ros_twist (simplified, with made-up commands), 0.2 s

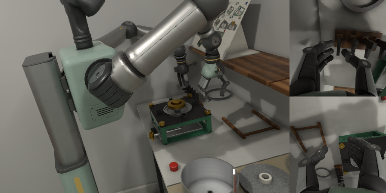R 522 -113 1022, 0 0 -100, -96 27 1, 51, tips 0 -35 145, 23 33 146, 0 34 147, -23 33 147. L 654 357 903, 10 5 -99, -23 -97 -7, 19, tips 0 19 145, 23 -18 147, 0 -18 147, -23 -18 147. Base. Camera -45 -879 1448, 29 88 -38, 91 -38 -17

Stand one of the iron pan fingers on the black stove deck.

right_twist: {linear: {x: 0.000, y: 0.000, z: 0.000}, angular: {x: 0.00, y: 0.00, z: 0.00}}
right_gripper: {position: 0.052}
right_thumb: {thumb_x: 0.000, thumb_y: 0.000, thumb_z: 0.000}
right_index: {index_x: 0.000, index_y: 0.000, index_z: 0.000}
right_middle: {middle_x: 0.000, middle_y: 0.000, middle_z: 0.000}
right_ring: {ring_x: 0.000, ring_y: 0.000, ring_z: 0.000}
left_twist: {linear: {x: 0.001, y: -0.005, z: -0.037}, angular: {x: 0.00, y: 0.00, z: 0.00}}
left_gripper: {position: 0.020}
left_thumb: {thumb_x: 0.000, thumb_y: 0.000, thumb_z: 0.000}
left_index: {index_x: 0.000, index_y: 0.000, index_z: 0.000}
left_middle: {middle_x: 0.000, middle_y: 0.000, middle_z: 0.000}
left_ring: {ring_x: 0.000, ring_y: 0.000, ring_z: 0.000}
cmd_vel: {linear: {x: 0.000, y: 0.000}, angular: {z: 0.00}}
